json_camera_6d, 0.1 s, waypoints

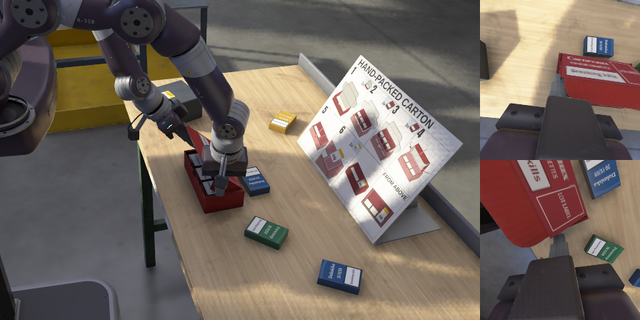R -46 65 1177, -13 65 75, 99 3 15, 0. L -123 -55 1316, 54 51 67, 31 62 -72, 1. Base. Camera 858, 7 -79 -61
{"right": {"position": [-0.046, 0.065, 1.177], "rotation": [-0.075, -0.760, 0.646, 0.989, 0.028, 0.148], "gripper": 0.000}, "left": {"position": [-0.123, -0.055, 1.316], "rotation": [0.784, -0.595, -0.177, 0.310, 0.622, -0.720], "gripper": 0.001}, "base": [0.000, 0.000, 0.000]}

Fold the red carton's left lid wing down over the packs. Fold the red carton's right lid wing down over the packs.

{"right": {"position": [-0.047, 0.068, 1.177], "rotation": [-0.074, -0.759, 0.647, 0.989, 0.028, 0.147], "gripper": 0.000}, "left": {"position": [-0.126, -0.051, 1.319], "rotation": [0.772, -0.607, -0.189, 0.313, 0.622, -0.718], "gripper": 0.000}, "base": [0.000, 0.000, 0.000]}
